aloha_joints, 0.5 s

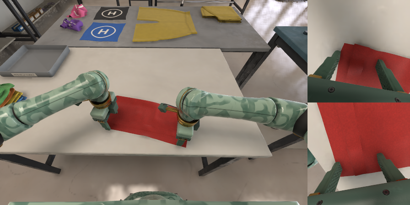R joints 67 34 -84 119 98 -112 42, 370 -106 14, 0 1 -100, 98 -20 0, 72. L joints 58 40 -66 110 101 -118 1, 435 181 15, -2 0 -100, 98 -19 -2, 73. Torso joints 290. Base. Head 0 54. Camera 158 0 516, 59 0 -81, 0 -100 0
[1.013, 0.699, -1.147, 1.917, 1.756, -2.064, 0.009, 0.66, 1.168, 0.591, -1.460, 2.085, 1.707, -1.961, 0.727, 0.66, 0.290, 0.000, 0.000, 0.000, -0.002, 0.943]

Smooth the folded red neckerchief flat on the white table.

[1.003, 0.717, -1.152, 1.948, 1.749, -2.060, 0.022, 0.76, 1.166, 0.590, -1.472, 2.101, 1.706, -1.964, 0.749, 0.76, 0.290, 0.000, 0.000, 0.000, -0.002, 0.943]
